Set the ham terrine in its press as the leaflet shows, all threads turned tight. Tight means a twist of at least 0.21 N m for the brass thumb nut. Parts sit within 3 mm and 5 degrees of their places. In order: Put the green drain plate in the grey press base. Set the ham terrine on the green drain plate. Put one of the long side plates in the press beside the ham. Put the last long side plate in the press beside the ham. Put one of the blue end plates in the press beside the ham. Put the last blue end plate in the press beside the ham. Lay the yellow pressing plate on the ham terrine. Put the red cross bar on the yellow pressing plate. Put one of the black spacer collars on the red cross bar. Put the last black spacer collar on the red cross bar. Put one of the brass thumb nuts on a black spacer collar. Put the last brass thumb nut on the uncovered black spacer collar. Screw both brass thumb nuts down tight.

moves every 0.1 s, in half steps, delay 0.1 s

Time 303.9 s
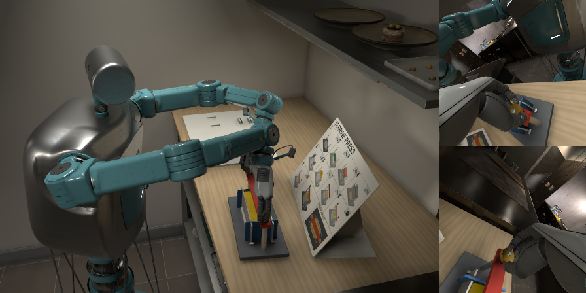C530 R531684474499600500488500401019t511530624i522567625m505562625e479627454 L524684536500600500540500592025t523472624i524434624m505431626e487646607

L504502501500410500500t494509500i500491501m501495500e463482565
L504502500500408500500t494508500i500490501
L503500499498408499500t496504500i500496501
L501500498498406499500t497496500i500503500m501503499
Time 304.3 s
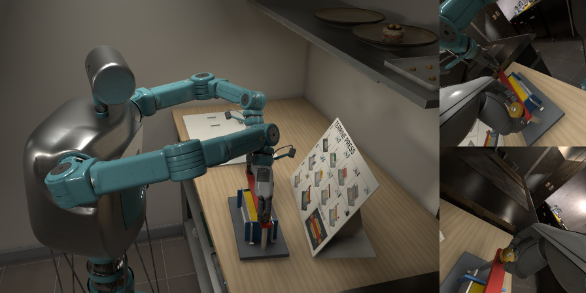C530 R531684474499600500488500401019t511530624i522567625m505562625e479627454 L525684536500600502476498597041t517480624i523424625m505426626e480641619

L501500498497406501500m501505500
L503500499498414499500t499495500i500505500m501505500
L504500500498444499500t500496500i500504500m500505500
Li500504500m500501500e502490494
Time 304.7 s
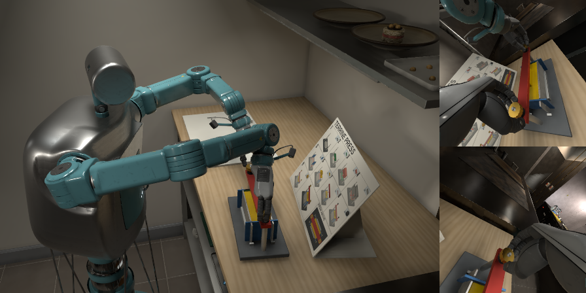C530 R531684474499600500488500401019t511530624i522567625m505562625e479627454 L524684536501600501424500564031t515476624i523429625m507430626e479637620

Lt500497500i500505500
Lt500497500i500502500m500499500
Lt500499500m500502500
Lt501493499i500504499m500505499
Lt501488497i499507498m500507498
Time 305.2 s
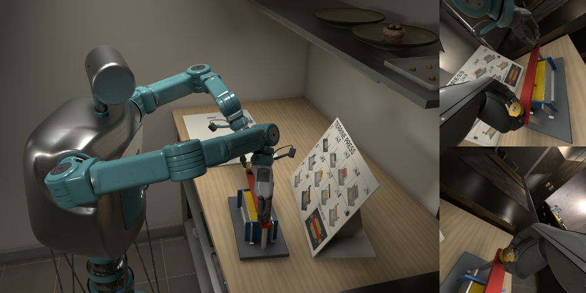C530 R531684474499600500488500401019t511530624i522567625m505562625e479627454 L525684536500600500421500561026t515473624i524431625m507432626e479636620

Lt501487496m500507497
Lt501486496i499508498m500508497
L504504501t501489497m499507498
Lt501491498i499506499m499505499
hold
Lt501490498i499507499m500506499
Lt501488497m500507498
L504504501502520501500t501486496i499508498
L502504501502554501500
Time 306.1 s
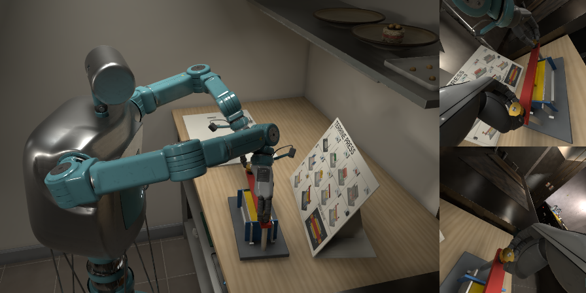C530 R531684474499600500488500401019t511530624i522567625m505562625e479627454 L525684536500600500422500562025t515472624i524432626m506433626e479637620

L502504501501580503500
L503502499499592502500t499488497i499509498
L501502498499596502500e520540476
L501502498499602502500t495488497
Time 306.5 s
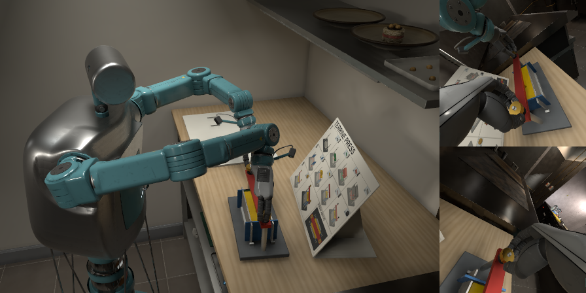C530 R531684474499600500488500401019t511530624i522567625m505562625e479627454 L525684537500600501468499595023t521471624i524431626m505434625e481642618

L502502501500610500500t494489497
L501502498500616500500t497495499i500504499m500503499
L498502499501616503500t501500500i500500499m500501500
L503502499499558502500t500501500i500497500m500500499
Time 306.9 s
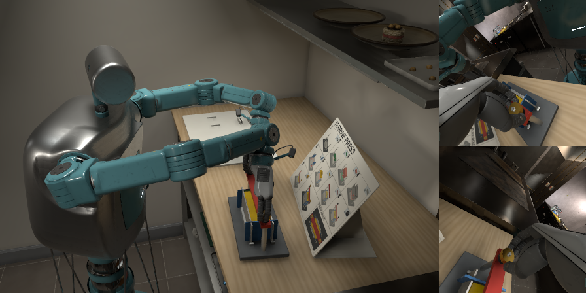C530 R531684474499600500488500401019t511530624i522567625m505562625e479627454 L524684537500600500545499589023t521471624i524433625m505432626e490647601

Rt511530488m500494497 L504502500500468500500t496502500i500499500m501501499e487494532
L504502501503408499500t494495499i500503500m501502499
L502500501501388498500t496490498i499506499m501505499
L503500499498414499500t499485496i499507498m500509497
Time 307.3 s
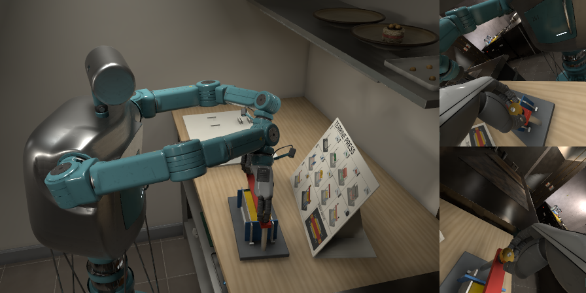C530 R531684474499600500488500401019t512530624i522567625m505561625e479627454 L525684537500600502521499598026t517472624i524432625m506431625e485646612

L504500500497458501500t502486496m500510497
L507500499
Lt504487497
Lt505487497i499505499m499510497
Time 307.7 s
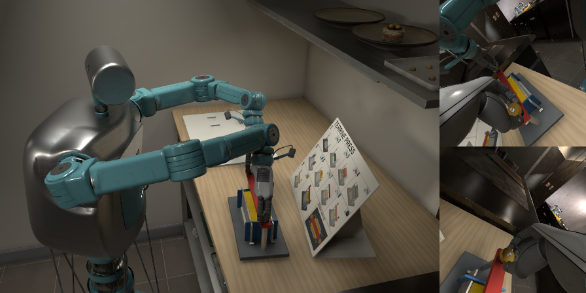C530 R531684474499600500488500401019t512530624i522567625m505561625e479627454 L524684537499600501493499600023t515471624i524434625m507431626e483645616

Lt506477492i498510497m499514494
Lt507468487i498515496m498519493
Lt507467486m498519492
Li497515495m499519492
L509500499499498497500
hold
L508500501501508498500
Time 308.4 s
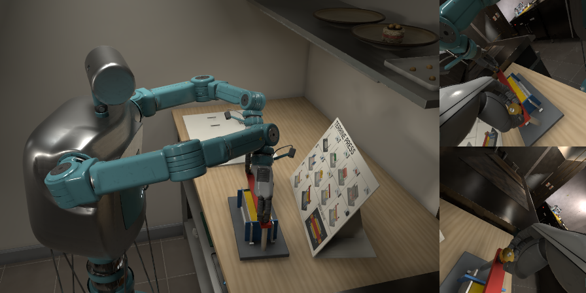C530 R531684474499600500488500401019t512530624i522567625m505561625e479627454 L524684536500600500493500600022t517470624i524435625m507432625e483645616

L508500501500522500500e510496485
L509500499500532500500
L507500499500536500500
L506500500500534500500
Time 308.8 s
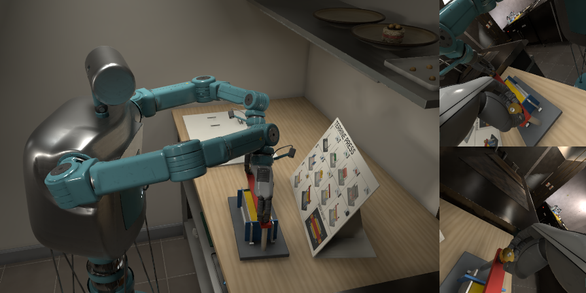C530 R531684474499600500488500401019t512530624i522567625m505561625e479627454 L524684537500600500511500599021t520470624i523435625m506433625e485646612

L504500500500532500500
L504500500500528500500t499473489i498514496m499515494
L503500499500524500500t497479493i499511497m500512496
L502500501500524500500t495480493
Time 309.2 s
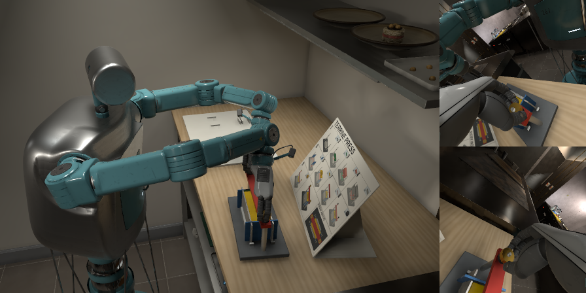C530 R531684474499600500488500401019t512530624i522567625m505561625e479627454 L525684536500600500533500594020t524469623i523434625m505434625e488647607

L502500501502524501500t495476491i499513496m501513495
L502500501502522501500t494473489i498515495m500515493
L502500501500522500500t494471487i498516494m500516492
L502500501500516500500t493471488m501516493
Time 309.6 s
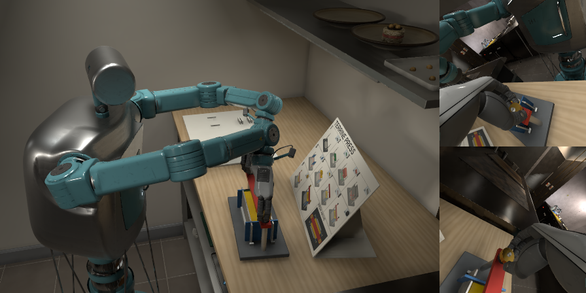C530 R531684474499600500488500401019t512530624i522567625m505561625e479627454 L525684536500600500548500588018t526468623i523434625m504434625e489647603

Rt510530488m501495498 Lt492472488
Lt491472488i498516495
hold
Lt493473488i499514495
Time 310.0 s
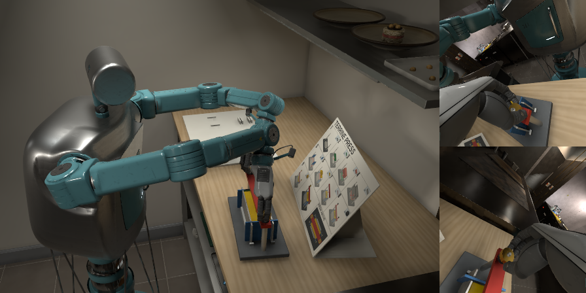C530 R531684474499600500488500401019t512530624i522567625m506562625e479627454 L524684537500600500552500585017t525467623i523436624m506434625e490647602

L507500499500498500500t496487496i499505499m500508497
L507500499500494500500t502500500i500498500m500501500
L507500499501488498500t501501500i499497500m499500500e496492509
L507500499501482498500t501502500i499497500m500499500
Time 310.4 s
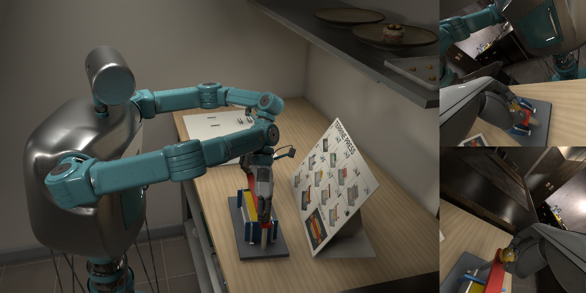C530 R531684474499600500488500401019t512530624i522567625m506562625e479627454 L524684537500600500550500586020t525469624i524435625m506432626e489647603

L506500500500478500500i499498500m500499499
L504502500500474500500t500503499i500497500m500498499
L504502500500464500500t495510500i500492500m500494499
L504502500500452500500t490506501i501495501m501497500
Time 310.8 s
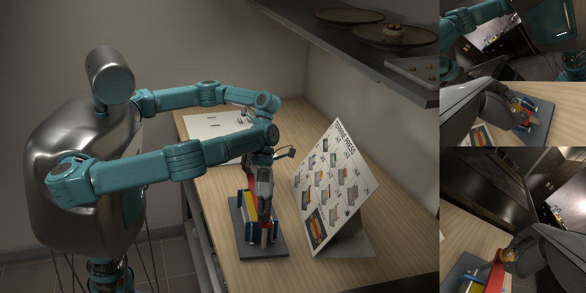C530 R531684474499600500488500401019t512530624i522567625m506562625e479627454 L525684537500600501535499594026t526472623i523431625m506430625e487646608

L502502501500446500500t490499501i501502501m501503501e476490544
L502502501500442500500t494496501i500504501m501504501
L503502499498456499500t498495500i500506500m500505500
Lt499495500i500507500m500501500
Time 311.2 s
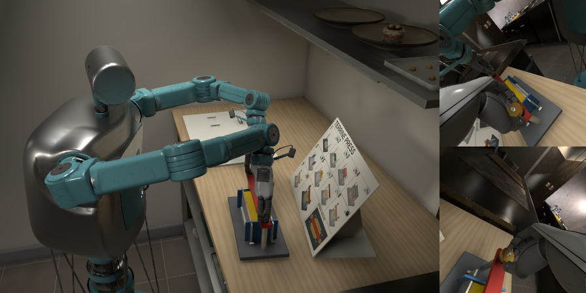C530 R531684474499600500488500401019t512530624i522567625m506562625e479627454 L525684537500600501496499600029t515474625i524430626m507430626e483644616

Lt499500500i500507500
Lt501492498i499504498m500505498
Lt502480493i498509496m499511496
Lt502479493
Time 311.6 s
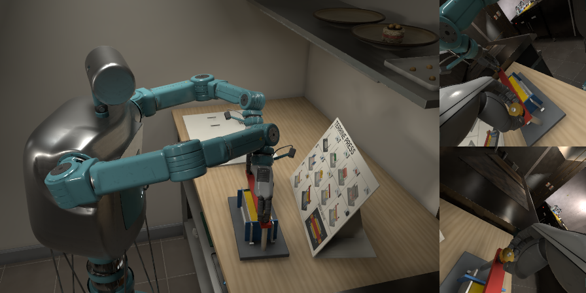C530 R531684474499600500488500401019t512530624i522567625m506562625e479627454 L525684536501600500492500600025t515472625i524433626m507431625e482645616

Lt502478492i498511497m499511496
Lt502477492i498512497m500512496
L504500500499502502500t502477492i498513497
Lt502476491i498513496
L503500499500510500500t502475491i498514496
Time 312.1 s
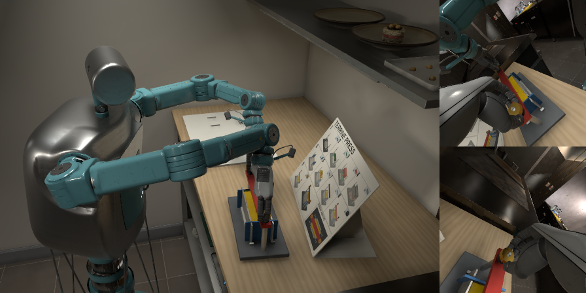C530 R531684474499600500488500401019t512530624i522567625m506562625e479627454 L525684537500600500493500600023t516471624i524433625m506432625e483645616

L503500499500524500500
L503500499502534501500t502474490m500513495
L503500499502538501500t501471488i498516495m500514494
L502500501500536500500t500468486i498518494m500515494
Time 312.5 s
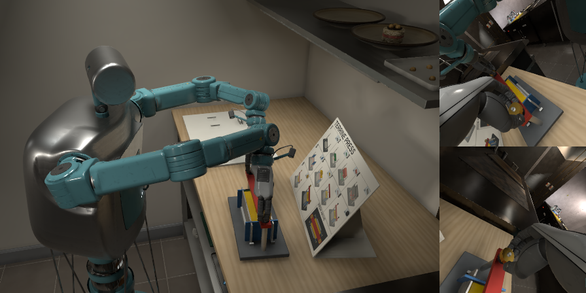C530 R531684474499600500488500401019t512530624i522567625m506562625e479627454 L525684536500600501511499599023t519471624i523433626m506433625e485646612

L500500500500532500500
L502500501500528500500t497468487e514494476
L503500499502526501500t496469487
L503500499502526501500
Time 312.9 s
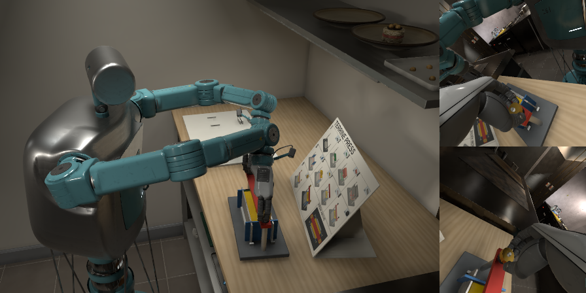C530 R531684474499600500488500401019t512530624i522567625m506562625e479627454 L525684537500600500533500595021t521470624i524434625m506433625e487646607

L503500499500524500500
L502500501500524500500t493469486
L502500501500522500500
L504500500500516500500t491470487i498516495
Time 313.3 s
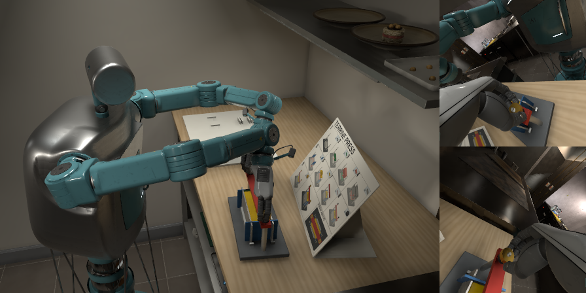C530 R531684474499600500488500401019t512530624i522567625m506562625e479627454 L524684537500600500548500588020t522469624i523435625m506433625e489646603

hold
Lt491470487i498512496m499516494
L508500497500500500500
Lt493472488i499511496m500515494
L508500497500498500500t495486495i500505498m501508497
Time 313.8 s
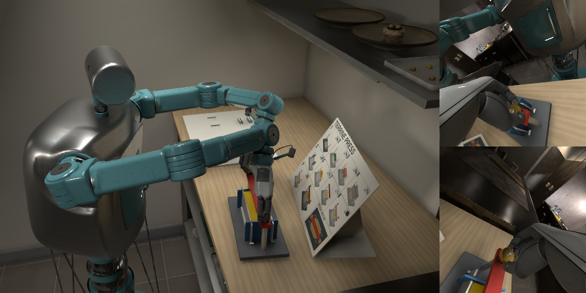C530 R531684474499600500488500401019t512530624i522567625m506562625e479627454 L524684537500600500553500585018t521469624i524437625m506432625e490647602

L508500497501494498500t501500500i500499500m501500500
L508500497501488498500t500501500m500499500
L508500497500482500500t500501500i499498500m500499500
L507502499500478500500t499501500i499498500m500498500
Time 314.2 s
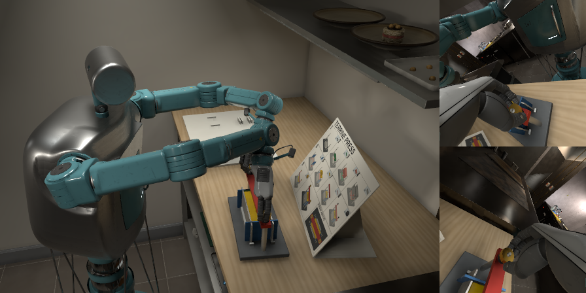C530 R531684474499600500488500401019t512530624i522567625m506562625e479627454 L524684537500600500546500589024t522471624i524434625m506430625e489647604

L507502499500474500500t499502500i499498500m500497500
L504502500500464500500t496508500i500494500m500494500
L504502500500452500500t492506500i500496500m500499500e480490539
L502502501500444500500t494501500i500498500m500505500
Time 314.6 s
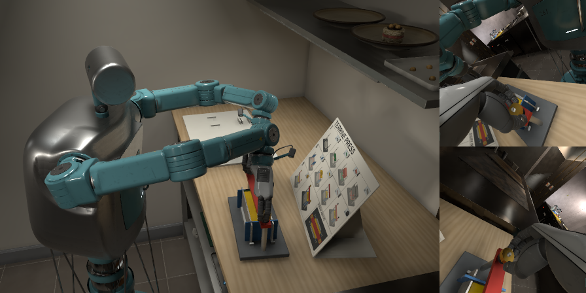C530 R531684474499600500488500401019t512530624i522567625m506562625e479627454 L525684537500600501522499598035t518477624i524429625m506426625e486646610

L502500501500442500500t497500500i500499500m500505500
L503502499500456500500m500505500
Lt500499500m500501499
Lt501485497i499507499m500507497
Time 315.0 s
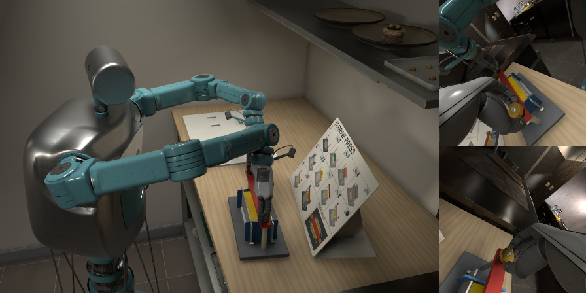C530 R531684474499600500488500401019t512530624i522567625m506562625e479627454 L525684536500600501492499600032t515477624i524428625m506431626e483644616

Lt502473492i499513497m499513495
Lt503469488i498516496m499516494
Lt502478493i499509498m499513496
L503500499500502500500t501480494i499509498m500512496
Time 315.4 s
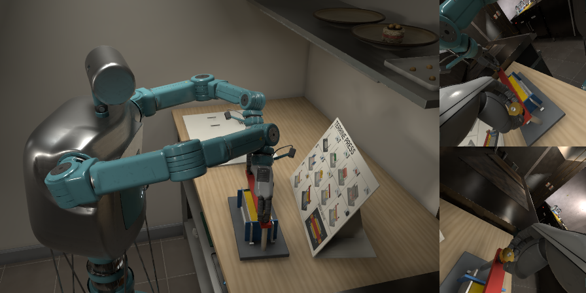C530 R531684474499600500488500401019t512530624i522567625m506562625e479627454 L525684537500600501492499600023t516471623i523433625m506432625e482644616

hold
hold
hold
L502502501499510502500
L502502501499526502500
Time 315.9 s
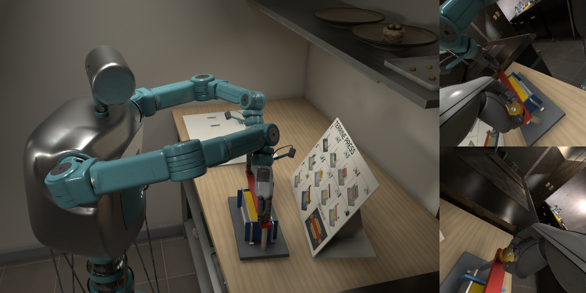C530 R531684474499600500488500401019t512530624i522567625m506562625e479627454 L525684537500600501493499600023t516471624i524433625m506432625e483645616

L503502499500534500500t501478492i499510497m500513495
L501502498500538500500t500475490i499512496m500515494
L500502500500536500500t499472489i498514496m500516494
L502502501500532500500t498470488i498514496e514496476
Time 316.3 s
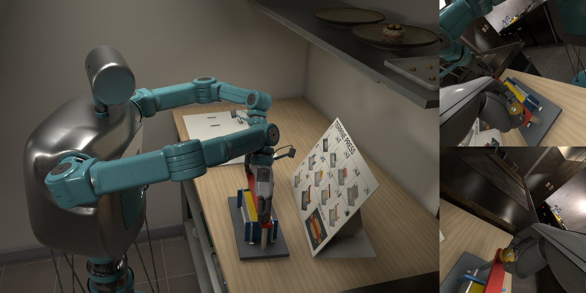C530 R531684474499600500488500401019t512530624i522567625m506562625e479627454 L525684537500600500518500598022t519471624i524433624m506433625e486646611

L503502499502528501500m500516493
L503502499502526501500t496471488
L503502499499526502500
L502502501500524500500
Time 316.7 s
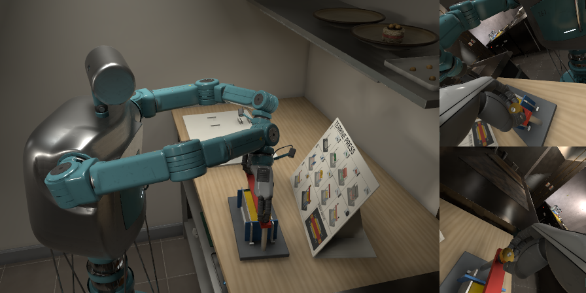C530 R531684474499600500488500401019t512530624i522567625m506562625e479627454 L525684537500600500537499593021t522470624i523434624m506433625e488646606

L502500501500524500500t493472488
L502500501502522501500
L503502499502516501500t490472488
L504500500500508500500
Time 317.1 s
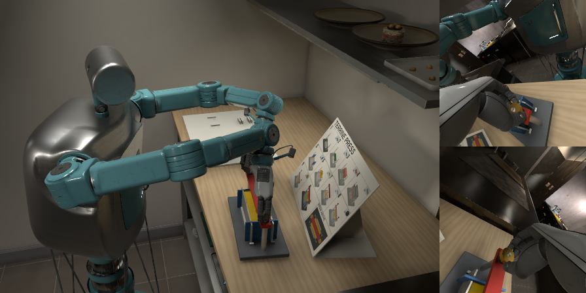C530 R531684474499600500488500401019t512530624i522567625m506562625e479627454 L524684537500600501551499586020t522469623i523435624m506433625e490646602

hold
Lt491473488i499509497m500517493
Lt493474489i499508497m500516493
L508500497501496498500t495487496i499504499m500508497
L508500497501494498500t500501500i499500500m499500500
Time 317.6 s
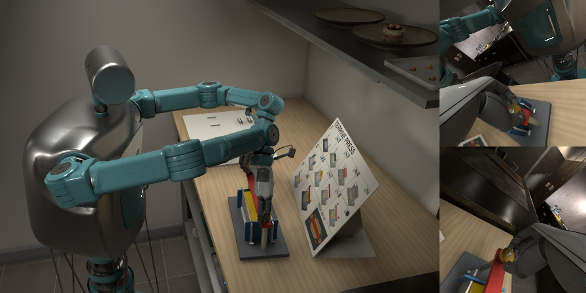C530 R531684474499600500488500401019t512530624i522567625m506562625e479627454 L524684537499600501553500585019t521469623i523437624m506433625e490646602

L508500497500488500500i500499500m500499500
L508502497500482500500t500501500i500499500m500499500
L507502499500462500500t499501500i500498500m500498500
L506502500500432500500t499502500i500497500m500497500e473490556
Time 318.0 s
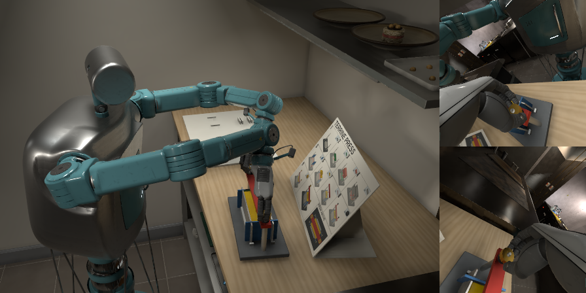C530 R531684474499600500488500401019t512530624i522567625m506562625e479627454 L524684536500600501543499590024t522472624i524434624m506431625e488646606

L506502500499412497500t496508500i500492500m500494500
L504500500499408497500t494509500i500491500
L503500499498408499500t495506501i500492501m500498500
L502502501497408501500t496500501i500497501
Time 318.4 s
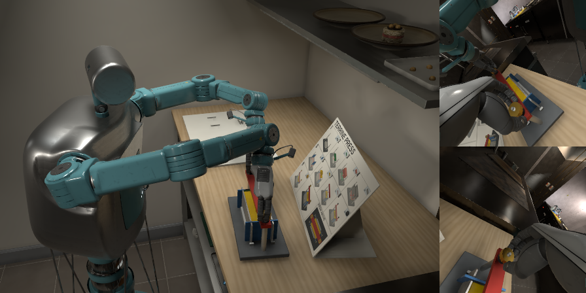C530 R531684474499600500488500401019t512530624i522567625m506562625e479627454 L525684537501600502483499598039t518480624i524425625m506425625e481643618

L502502501498408499500t498495500i500504500m500505500e484470517
L503500499500408500500t499494500i500505500
L503498497498430499500t500495500i500505500m500505500
L505500498498466499500t500496500i500504500m500505500
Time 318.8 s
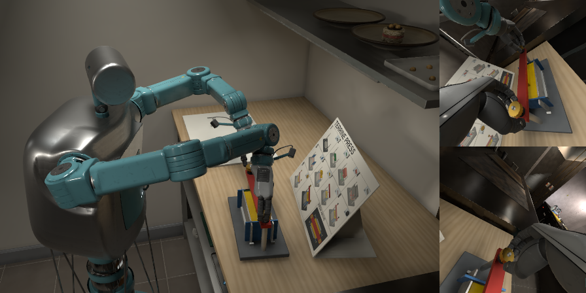C530 R531684474499600500488500401019t512530624i522567625m506562625e479627454 L524684537500600501426499568032t515476624i524427625m506429625e479638620

Lt500496500i500505500m500505500
L504502501499498502500t500501500i500504500m500505500
L502502501i500504500m500499500
Lt500495499i500501500m500502499
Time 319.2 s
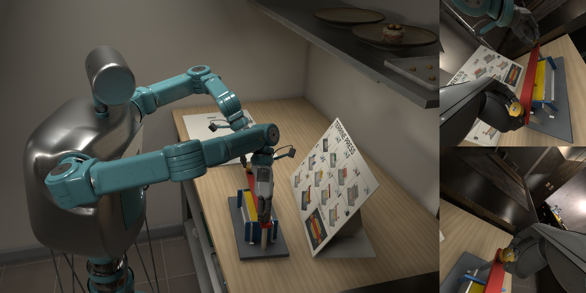C530 R531684474499600500488500401019t512530624i522567625m506562625e479627454 L525684537500600500421500561027t515475625i524431625m506433626e479638620

Lt501489498i499503499m500505498
L502502501500524500500t501485496i499506498m500508497
L502502501502562501500t501488497m500507498
L503502499501588503500
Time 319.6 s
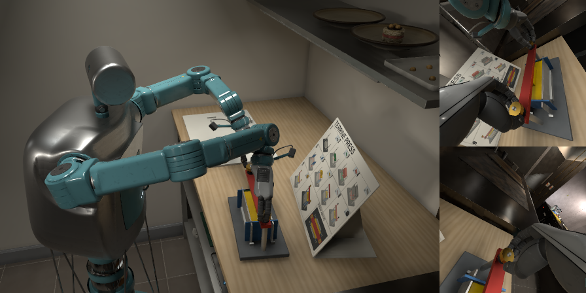C530 R531684474499600500488500401019t512530624i522567625m506562625e479627454 L525684537500600501435499576024t517471624i524431625m506433625e479639621

L501502498499594502500t498489497i499508498
L501502498499596502500t497488497
L499502497500604500500t494488497
L503502499500612500500t495490497i500506499
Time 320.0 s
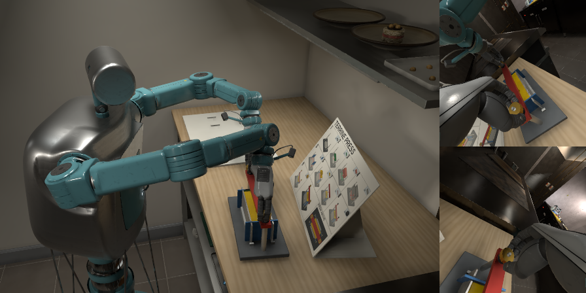C530 R531684474499600500488500401019t512530624i522567625m506562625e479627454 L525684537500600501499499600024t519471624i523431625m506433626e483644615

L500502500499616502500t499496499i500502500m500503499
L503502499500610500500t501500500i500499500m499500500
L504502500500540500500t499502500i500497500m500499500
L504502500503452499500t494500500i500499500m501501499
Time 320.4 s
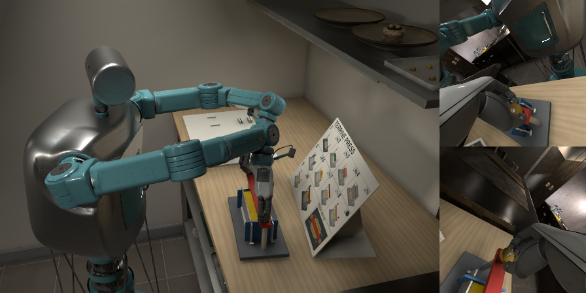C530 R531684474499600500488500401019t511530624i522567625m506562625e479627454 L525684536500600500558500581027t521473625i524431625m505432626e490647600

L504502501503400499500t494493499i500503500m501504499e461492586
L502502501500390500500t497489498i499505500m500507498
L503500499498424499500t502487497i499506499m500508498
L504500500498468499500t505486496i499506498m500509497
